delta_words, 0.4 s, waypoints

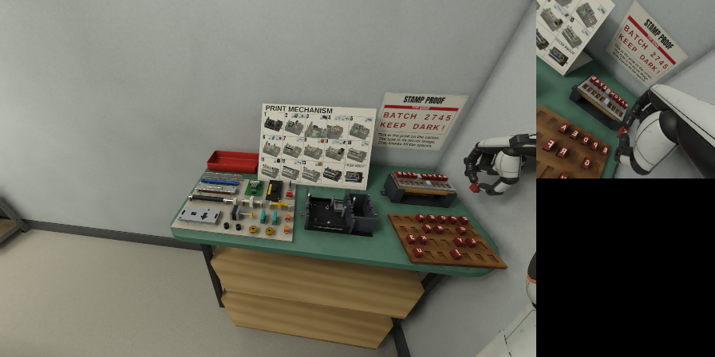R 598 390 478, 6 100 -2, 11 1 99, 5, tips 25 48 155, 26 85 156, 9 64 89, -14 60 80, -31 59 72. Base. Camera 535, 0 60 80, 100 0 0

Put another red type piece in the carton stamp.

R right 13 down 29 away 82 tipaway 1 cw 2 close 5t500505498i500497499m500500500r500501499l501500500 B500500500
